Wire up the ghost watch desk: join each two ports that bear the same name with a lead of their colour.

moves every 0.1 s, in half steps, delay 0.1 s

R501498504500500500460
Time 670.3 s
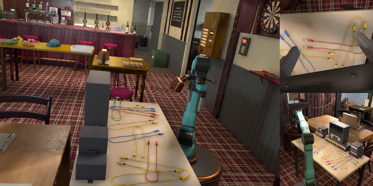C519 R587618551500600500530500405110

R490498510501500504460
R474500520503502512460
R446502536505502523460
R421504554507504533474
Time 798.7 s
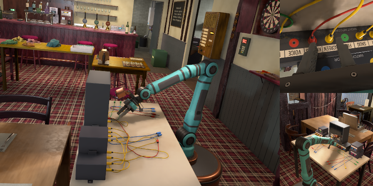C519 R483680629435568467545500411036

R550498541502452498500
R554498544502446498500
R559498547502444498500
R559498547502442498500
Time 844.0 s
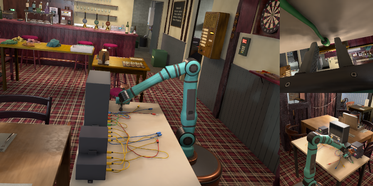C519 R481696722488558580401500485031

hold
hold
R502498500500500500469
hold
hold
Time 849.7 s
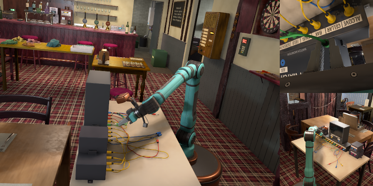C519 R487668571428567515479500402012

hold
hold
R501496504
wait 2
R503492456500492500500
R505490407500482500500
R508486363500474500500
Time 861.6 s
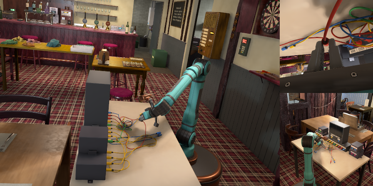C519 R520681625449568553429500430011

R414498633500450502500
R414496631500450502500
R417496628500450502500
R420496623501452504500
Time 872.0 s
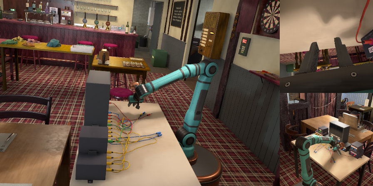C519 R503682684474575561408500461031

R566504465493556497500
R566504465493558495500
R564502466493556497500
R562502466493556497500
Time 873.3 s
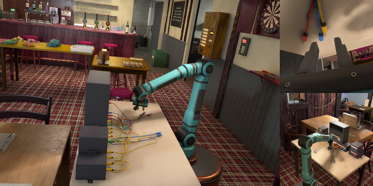C519 R522683673511579561402500518031

hold
R503500503
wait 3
R504504507506502499500
R504512511512504497500
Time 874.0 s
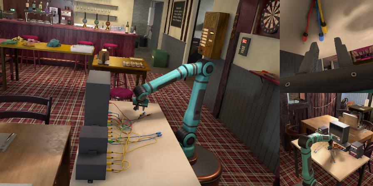C519 R522683674511579561402500518031

R507524521522506495500
R507534525529510494500
R508542529535510492500
R508548529535512492500
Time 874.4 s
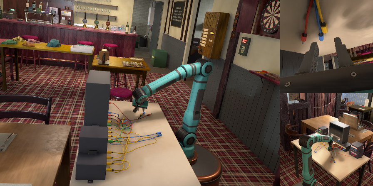C519 R523686676514573567402500520031

R507548523529508494500
R505544515522506495500
R504532507514502497500
hold
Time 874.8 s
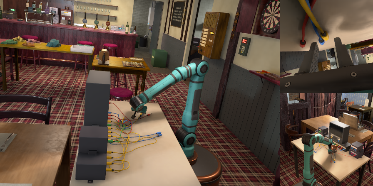C519 R523693680520561577403500525031

hold
hold
hold
hold
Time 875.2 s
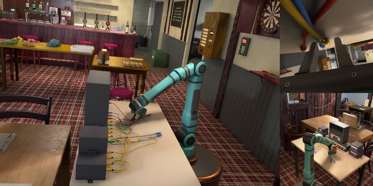C519 R524695680521558579403500526031

hold
R500498500
hold
hold
R500490500
R500486500
R500484500
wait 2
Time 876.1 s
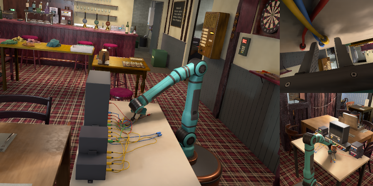C519 R523694680521558579403500526031

hold
hold
R502506502500500500486
R502512502
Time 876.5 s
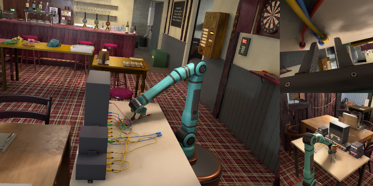C519 R523694680521558579403500526029

R502512502
hold
hold
hold
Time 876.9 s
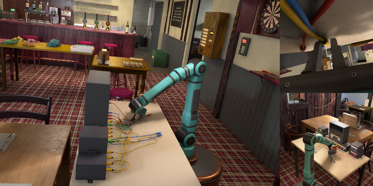C519 R523695680521558579403500526017

hold
hold
R502500500500500500483
hold
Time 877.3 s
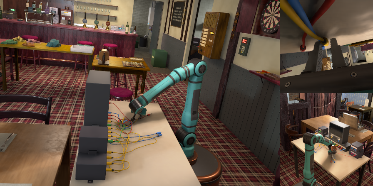C519 R523695680521558579403500526014

hold
hold
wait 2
R503478505
R502454510
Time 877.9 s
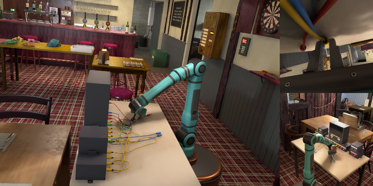C519 R523695680521558579403500526012

R498430502494492501500
R491418488488484503500
R479428461484470503500
R469446441482460504500
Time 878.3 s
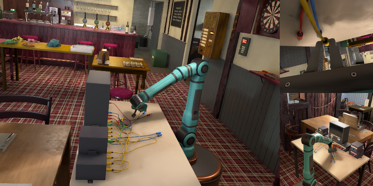C519 R523686679518561578402501522012

R462462426484452503500
R456472417488448503500
R455476414494446501500
R454476412496444501500
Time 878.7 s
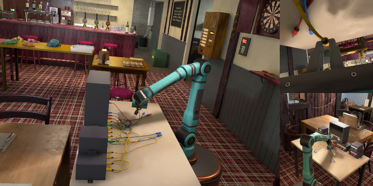C519 R518681670501566575400500501012

R454476410498444500500
R454478410498444500500
R454478410500444500500
R454478410500442500500
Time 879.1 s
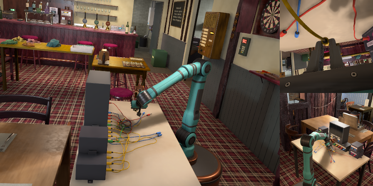C519 R510677655478567571405500470012

R454478410500442500500
R454478410498442502500
R454478410498444502500
R454476410498444502500
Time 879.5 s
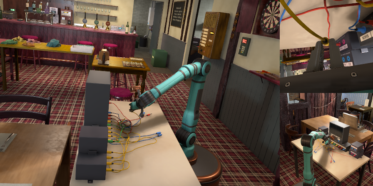C519 R503674642458567561418501443012

R454476410498444500500
R454476410498444500500
R454478410498444500500
R454478410498442500500
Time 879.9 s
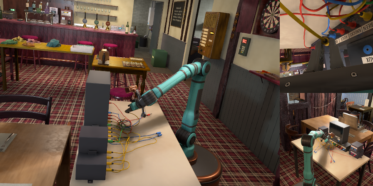C519 R496671628443567547437501422012

R454478408498442500500
R456476409498442502500
R456476409498444502500
R456476409498444502500
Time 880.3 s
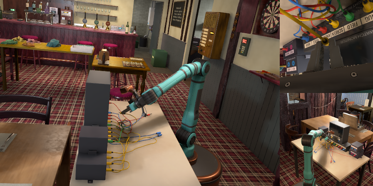C519 R489668614431567528463501407012

R456478409498444502500
R458482411499444506500
R462490416500446510500
R467496423499450516500
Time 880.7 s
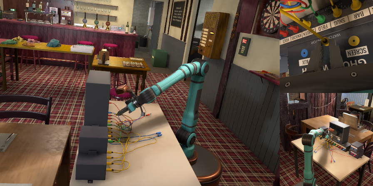C519 R482665600425566508490501400012

R470502437497460517500
R476504454497470517500
R484504473
hold
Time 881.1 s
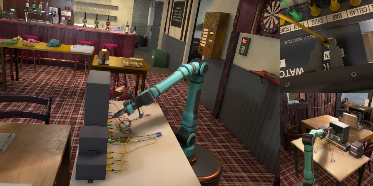C519 R477666590420560491511501401012

R499500496498496502500
R500498500
hold
hold
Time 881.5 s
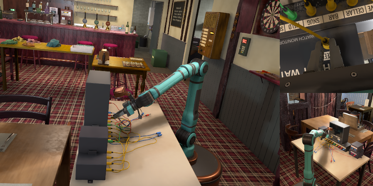C519 R477666589420558489514500401012

R496498501
R492498500
R486498501
R484498499
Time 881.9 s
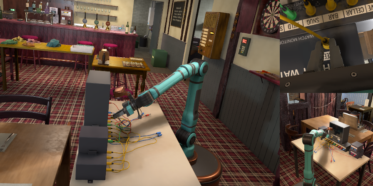C519 R476666589420558489514500401012

R480498500
R479498498498500502500
R484498499
hold
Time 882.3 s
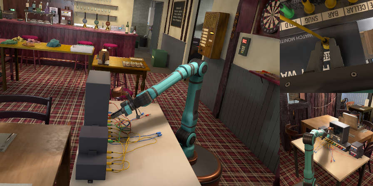C519 R473666589420558489514500401012

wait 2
R488496501501500504500
R482496500499498504500
R480496500
R484496499499500504500
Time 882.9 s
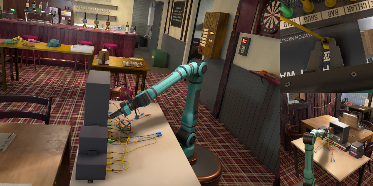C519 R472666588419557489514500401012

R485496499499500504500
hold
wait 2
R496496501498500502500
R506496501500500500500
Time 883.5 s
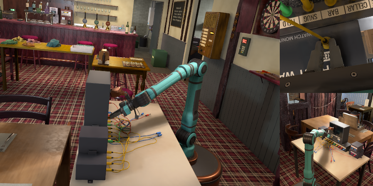C519 R471666588419558489514500401012

R507496503
R507496503
hold
hold
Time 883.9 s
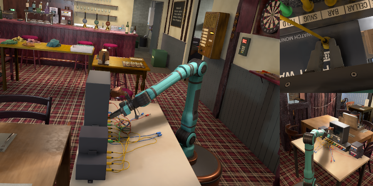C519 R471666588419558489514500401012

hold
R505496503500500500523
R502496502
hold
R502496502
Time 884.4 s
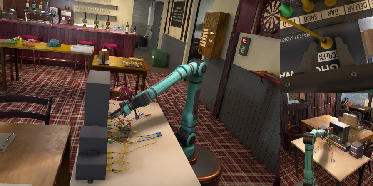C519 R472666588419557489514501401035

R515482505500498498500
R534468507501492494500
R550458512501482487500
R560458512504470483500
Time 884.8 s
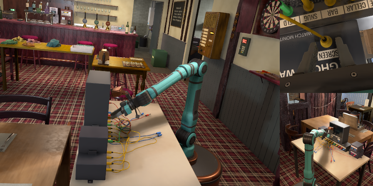C519 R473665589420558488515501401035

R562468513504460483500
R560480512505452485500
R555494511503448487500
R552504511502446491500
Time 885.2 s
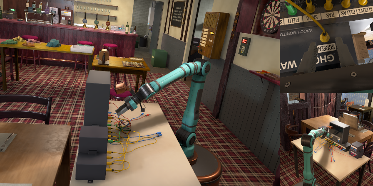C519 R482660590428565476532501405035

R548508512501446494500
R545512511502444498500
R543510511502444498500
R543512511502444498500
